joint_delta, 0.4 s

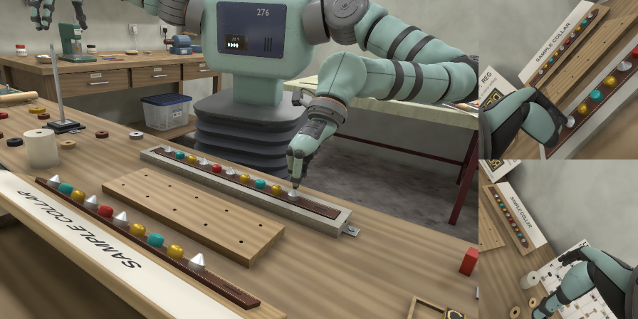R joints 89 98 -60 131 -123 87 -145, 441 -278 274, 0 0 -100, 100 0 0, 81, tips 13 -10 103, 18 89 104, 3 90 105. L joints 39 65 -39 123 65 -78 69, 475 223 50, 1 0 -100, -97 26 -1, 0, tips 18 -37 67, 15 -37 103, 5 -36 63. Torso joints 228. Camera 981 290 299, -87 -30 -39, -34 94 6

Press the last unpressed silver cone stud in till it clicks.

R501495499495498502498500 L486488491488477513491500t500500500i499493502m500500500 T499
